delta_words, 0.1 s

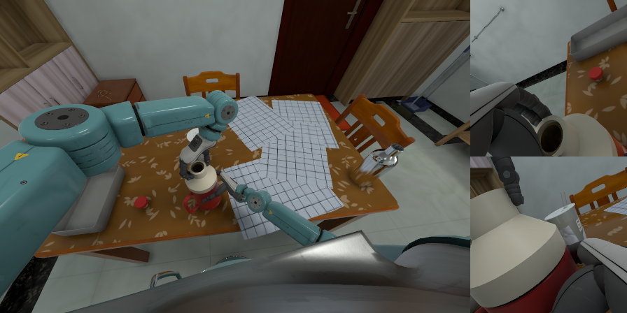R -118 557 285, -93 33 -12, -13 0 99, 96, tips 16 -10 123, 21 109 121, 4 109 125. L -123 434 289, 1 100 0, 76 0 65, 47, tips 14 -16 124, 21 -78 125, 4 -78 125. Base. Head -13 52. Camera 679, 0 79 61, 100 0 0

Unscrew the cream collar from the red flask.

R right 0 tipaway 0 close 7t499534501i499463505m500471501 L right 0 ccw 24 close 14t503489498i500508499m501505499 B500500500
